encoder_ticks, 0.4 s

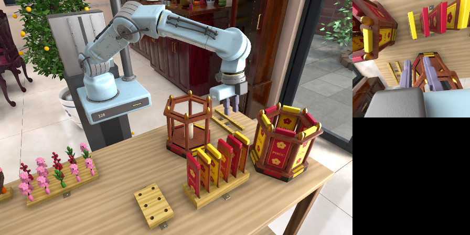R joints -13 55 32 57 -56 79 21, 686 297 243, 19 0 -98, 0 -100 0, 23. Torso joints 525. Camera 1103 -141 615, -73 39 -57, 50 87 -4
1898,2669,2413,2699,1405,2943,2288,23,525

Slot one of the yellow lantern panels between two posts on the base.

1883,2743,2389,2587,1392,2920,2255,23,525
